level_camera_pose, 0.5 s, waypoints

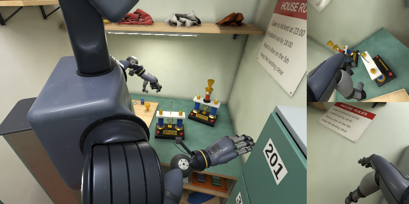R 293 464 379, 81 54 22, 52 -84 14, 96, tips 15 -12 123, 21 106 124, 4 106 125, -13 107 122, -28 104 102. L -13 500 860, 8 100 -4, -99 8 13, 30, tips 16 -16 107, 16 -79 109, 6 -44 74, -10 -40 66, -21 -39 59. Base. Camera 1602, -1 55 83, 100 1 0
R573616345581554522552416514096t500500500i500500500m500500500r500500500l500500500 L497625465508600496401508513030t500500500i500500500m500500500r500500500l500500500 B500500500

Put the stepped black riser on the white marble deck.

L472639476520598497412517455027t500499499i501502498l500499500
